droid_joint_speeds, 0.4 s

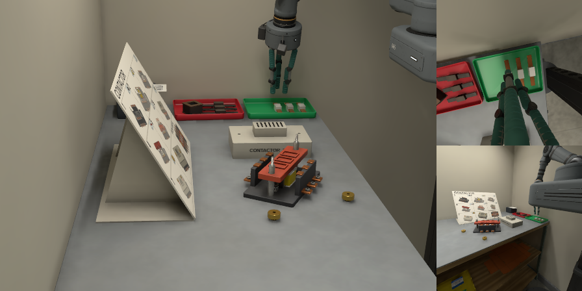R joints 84 -63 46 120 -51 17 79, 380 -330 924, 0 -20 -98, -86 -50 10, 26. Torso joints 877. Base. Camera 722 1446 1427, -9 -93 -36, -100 9 1

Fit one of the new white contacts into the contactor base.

[0.15, -0.17, 0.20, -0.17, -0.16, -0.01, 0.20, 0.80, 0.000, 0.000, 0.000, 0.000]
